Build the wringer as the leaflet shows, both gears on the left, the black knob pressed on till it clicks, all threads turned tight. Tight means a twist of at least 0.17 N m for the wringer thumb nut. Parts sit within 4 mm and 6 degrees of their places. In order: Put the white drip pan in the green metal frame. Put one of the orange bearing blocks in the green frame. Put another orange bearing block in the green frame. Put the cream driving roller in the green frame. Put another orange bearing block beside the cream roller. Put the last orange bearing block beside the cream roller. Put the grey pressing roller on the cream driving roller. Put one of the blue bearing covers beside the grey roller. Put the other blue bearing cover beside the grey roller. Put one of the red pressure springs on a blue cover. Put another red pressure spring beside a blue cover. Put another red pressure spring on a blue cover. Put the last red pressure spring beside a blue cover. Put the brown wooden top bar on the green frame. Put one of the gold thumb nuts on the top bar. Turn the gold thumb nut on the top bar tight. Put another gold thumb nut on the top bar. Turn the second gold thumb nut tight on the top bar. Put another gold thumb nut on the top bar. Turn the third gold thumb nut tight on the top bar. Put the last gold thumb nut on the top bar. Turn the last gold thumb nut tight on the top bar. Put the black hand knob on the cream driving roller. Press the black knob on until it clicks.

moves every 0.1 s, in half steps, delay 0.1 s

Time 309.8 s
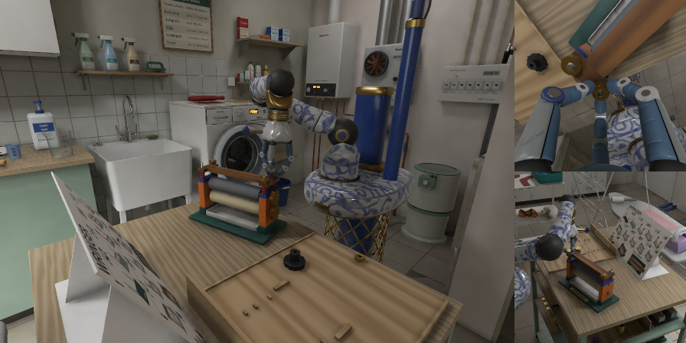C518 R512561446496600500536502593019t500483647i516508646m486509646e505509525

R497500503500576494500m514490492
R499500501500604497500e521458505
R499500501500618500500
R499500501500620500500
R500500503500620500500e534448501
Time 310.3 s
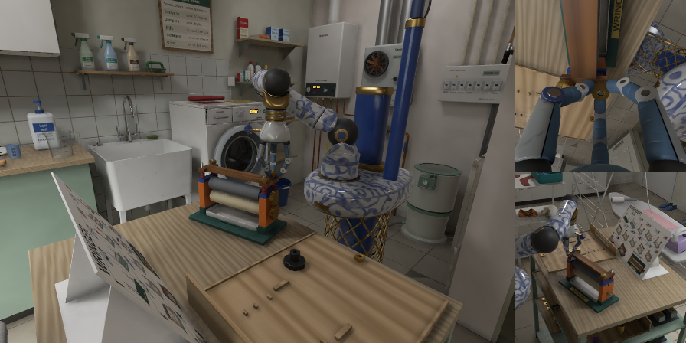C518 R512560446498600501598501518018t500483647i516508646m485508646e511498526

R499500501500620500500
R499500501500620500500
R501500501500620500500e543448492
R500500503500620500500
R499500501500620500500
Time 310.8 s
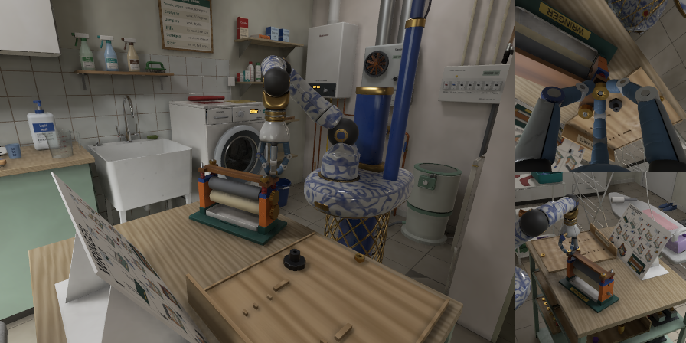C518 R511561446499600502569502427018t500484646i516508646m485508646e522484524

R500500500500620500500
R500500500500620500500e551454481
R501500501499618501500
R500500500499618501500
R500500500500618500500e554462470
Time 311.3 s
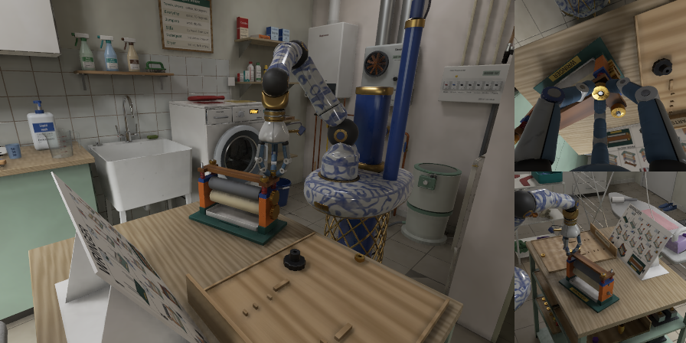C518 R511561446499600501465501406018t500483647i516508646m485508646e537471517

R500500500500618500500
R499500501499620501500t500514493i484492491e550470468
R500500500499618501500
R499500501499618501500
R500500500500618500500e537486472
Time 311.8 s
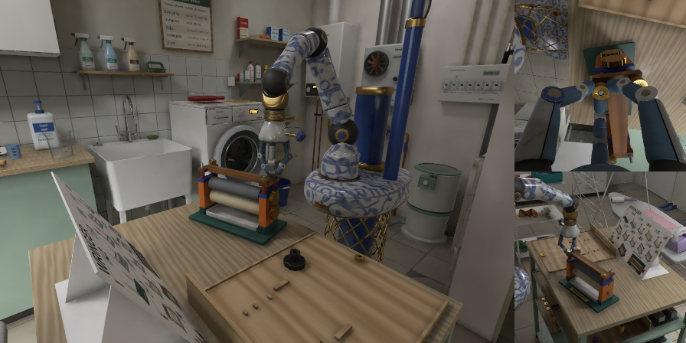C518 R511560446499600501400499500018t500483647i516508646m486508646e550463509

R500500500500618500500
R499500501500618500500
R500500500499618501500e522494485
R499500501499618501500
R499500501500620500500
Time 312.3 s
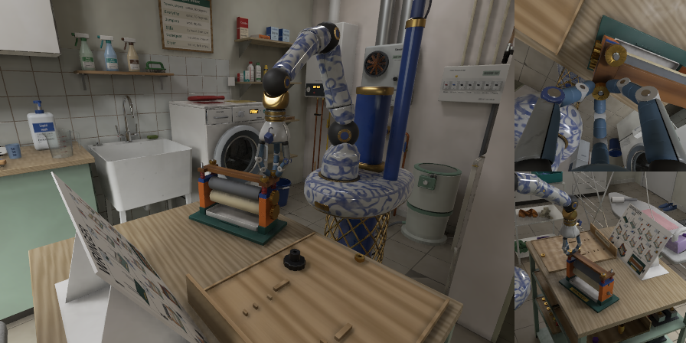C518 R512560446499600500445500584018t500483647i516508646m485507646e557461504

R500500500501620501500
R499500501500618500500
R499500501500610500500
R499500501500572500500
R499500501500528500500
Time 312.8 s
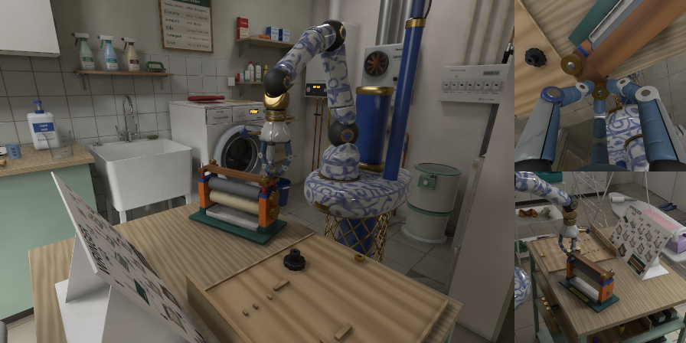C518 R512560446499600500538501593018t500483646i516508646m485507647e560461501

hold
hold
R499498501t500511495i488494494m512494494
R499496501503494500500t500504498i496498498m504498498
R499496504501482501500t500499500i501500500m499500500e493502507
R499498504500464500500t500499500i501500500m499500500
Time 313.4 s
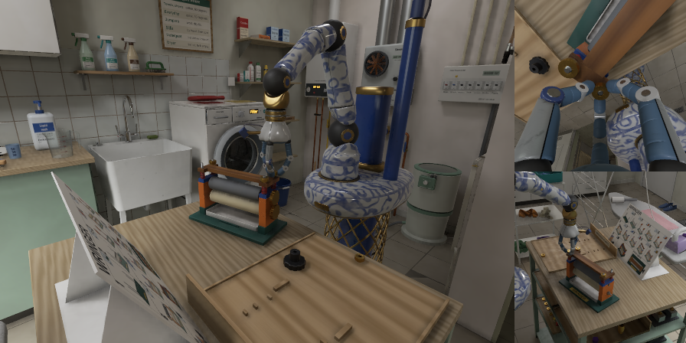C518 R512560446499600501537500593020t500483647i516509646m484508647e559461501

R500498503500432500500t500498500i502501500m499501500
R499500501500400500500t500499500i502501500m499501500
R500500500500386500500t500495499i505503500m495504499
R499500501500384500500t500494499
R499500501500384500500e483504514
